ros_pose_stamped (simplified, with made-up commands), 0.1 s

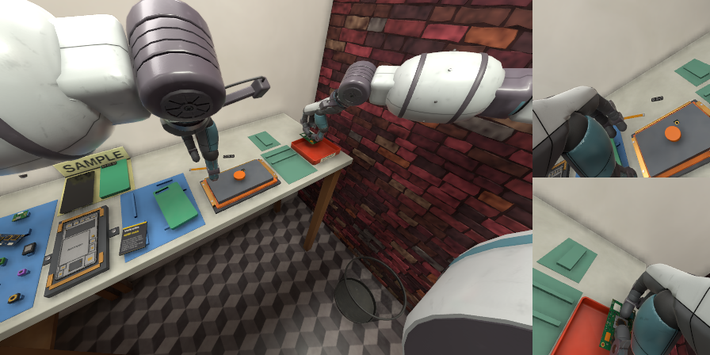R 684 -521 38, 0 -1 -100, 99 -11 0, 5, tips 24 40 134, 27 75 136, 9 56 79. L 597 -98 154, 2 0 -100, -100 -4 -2, 60, tips 21 -18 153, 34 -99 155, 9 -98 154. Base. Camera 248 -43 427, 60 -38 -70, -53 -85 0
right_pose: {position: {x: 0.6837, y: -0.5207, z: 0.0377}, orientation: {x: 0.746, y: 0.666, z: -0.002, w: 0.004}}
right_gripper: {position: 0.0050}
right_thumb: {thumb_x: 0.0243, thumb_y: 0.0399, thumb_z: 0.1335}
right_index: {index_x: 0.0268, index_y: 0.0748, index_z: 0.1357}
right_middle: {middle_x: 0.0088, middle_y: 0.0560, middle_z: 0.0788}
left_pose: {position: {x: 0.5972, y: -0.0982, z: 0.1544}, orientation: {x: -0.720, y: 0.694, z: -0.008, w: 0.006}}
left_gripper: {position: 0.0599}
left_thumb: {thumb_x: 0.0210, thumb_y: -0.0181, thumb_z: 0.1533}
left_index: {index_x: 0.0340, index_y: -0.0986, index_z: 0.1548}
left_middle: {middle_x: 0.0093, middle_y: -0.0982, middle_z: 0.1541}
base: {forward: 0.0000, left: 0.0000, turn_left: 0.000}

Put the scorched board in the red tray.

right_pose: {position: {x: 0.6531, y: -0.5140, z: 0.0368}, orientation: {x: 0.745, y: 0.667, z: -0.005, w: 0.001}}
right_gripper: {position: 0.0000}
right_thumb: {thumb_x: 0.0252, thumb_y: 0.0511, thumb_z: 0.1283}
right_index: {index_x: 0.0286, index_y: 0.0644, index_z: 0.1306}
right_middle: {middle_x: 0.0088, middle_y: 0.0562, middle_z: 0.0788}
left_pose: {position: {x: 0.5973, y: -0.0981, z: 0.1545}, orientation: {x: -0.720, y: 0.693, z: -0.008, w: 0.006}}
left_gripper: {position: 0.0602}
left_thumb: {thumb_x: 0.0211, thumb_y: -0.0186, thumb_z: 0.1531}
left_index: {index_x: 0.0340, index_y: -0.0985, index_z: 0.1548}
left_middle: {middle_x: 0.0093, middle_y: -0.0983, middle_z: 0.1540}
base: {forward: 0.0001, left: 0.0000, turn_left: 0.000}
